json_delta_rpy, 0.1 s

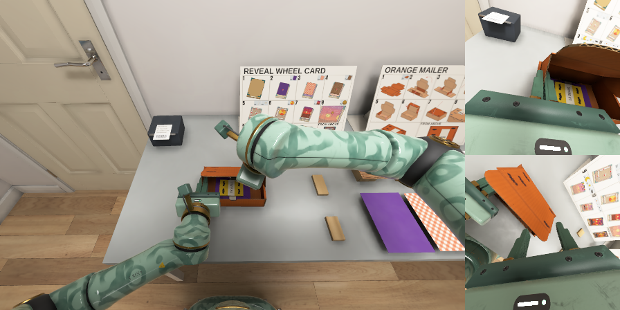R 427 -48 208, 46 2 -89, 81 -41 41, 53. L 457 90 83, 93 1 -35, 1 -100 0, 1. Base. Head 0 51. Camera 152 0 593, 63 0 -78, 0 -100 0

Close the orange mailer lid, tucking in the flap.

{"right": {"position": {"x": 4.9, "y": 5.6, "z": 1.9}, "rotation": {"roll": -1.9, "pitch": 0.5, "yaw": 3.6}, "grip": 0.50}, "left": {"grip": 0.00}}
